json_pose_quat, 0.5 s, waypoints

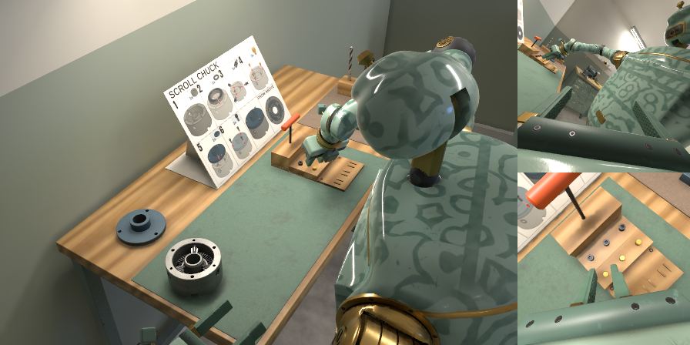R 367 -518 56, 36 -33 -87, -67 -75 0, 26. L 300 109 175, -41 -89 21, -75 46 47, 110. Base. Camera 51 568 897, 32 -72 -62, -92 -39 -2
{"right": {"position": [0.367, -0.518, 0.056], "rotation": [0.090, 0.904, -0.345, 0.236], "gripper": 0.026}, "left": {"position": [0.300, 0.109, 0.175], "rotation": [0.741, 0.458, -0.427, 0.242], "gripper": 0.110}, "base": [0.000, 0.000, 0.000]}

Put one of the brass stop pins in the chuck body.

{"right": {"position": [0.368, -0.518, 0.040], "rotation": [0.094, 0.903, -0.344, 0.239]}}
